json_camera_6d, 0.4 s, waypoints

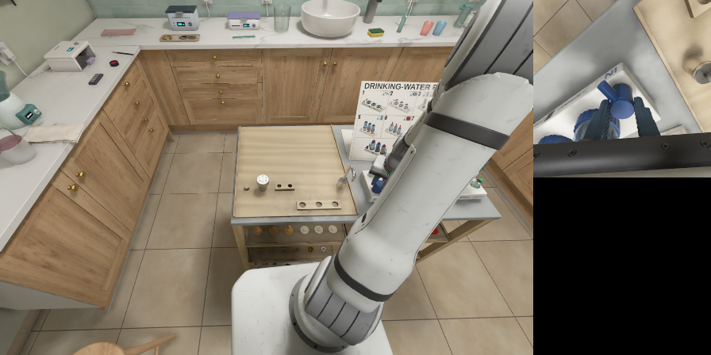R 387 22 768, 10 45 89, -87 -39 29, 30. Base. Camera 702, 0 -61 -80
{"arm": {"position": [0.387, 0.022, 0.768], "rotation": [-0.479, 0.804, -0.352, -0.872, -0.393, 0.291], "gripper": 0.030}, "base": [0.000, 0.000, 0.000]}

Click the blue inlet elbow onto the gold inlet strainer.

{"arm": {"position": [0.388, 0.021, 0.768], "rotation": [-0.489, 0.800, -0.348, -0.866, -0.398, 0.303], "gripper": 0.040}, "base": [0.000, 0.000, 0.000]}
